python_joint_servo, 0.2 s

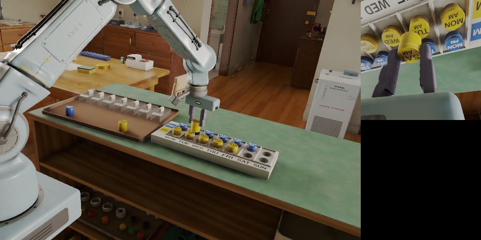R joints 13 42 -13 92 -3 56 -39, 580 -206 93, 0 0 -100, 11 99 0, 29. Torso joints 486. Base. Camera -247 -546 469, 83 39 -39, 45 -89 8
arm.servo_j([0.230, 0.729, -0.227, 1.602, -0.052, 0.973, -0.685])
arm.gripper.move(0.029)
torso.move(0.486)
base.move(0.000, 0.000, 0.000)

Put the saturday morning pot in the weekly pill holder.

arm.servo_j([0.323, 0.768, -0.231, 1.523, -0.062, 1.017, -0.814])
arm.gripper.move(0.025)
